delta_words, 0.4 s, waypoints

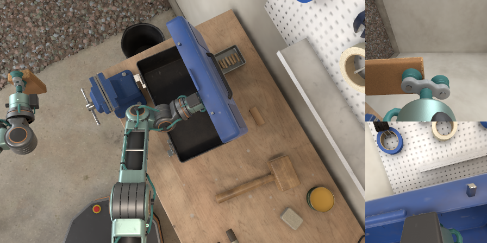R 122 825 234, 87 -29 39, 41 -1 -91, 0. L -464 821 266, -22 18 96, 26 -94 23, 0. Camera 1124, 1 99 17, 100 -2 0

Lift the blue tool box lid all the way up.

R right 40 down 3 away 19 tipnear 5 tipleft 12 L up 1 near 1 tipaway 1
